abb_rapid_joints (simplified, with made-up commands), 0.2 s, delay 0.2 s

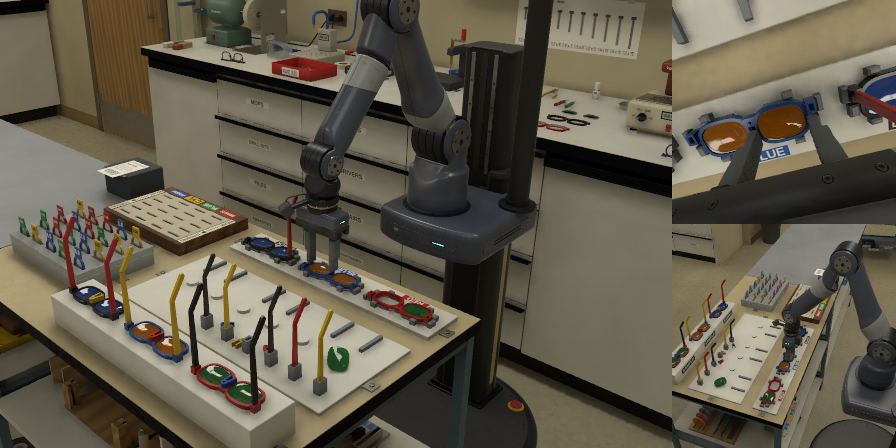R joints 5 37 105 0 38 -4, 437 -34 31, 0 0 -100, -1 -100 0, 53. Torso joints 540. Base. Camera 1452 892 730, -69 -60 -41, -66 75 1
MoveAbsJ [5.2,36.7,105.0,-0.2,38.4,-4.4], v10, fine, tool0;
g_MoveTo 53.3;
Set_torso [539.7];
Set_base [0.0,0.0,0.0];

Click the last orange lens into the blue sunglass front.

MoveAbsJ [5.1,37.0,104.2,-0.1,38.5,-4.4], v30, fine, tool0;
g_MoveTo 21.7;
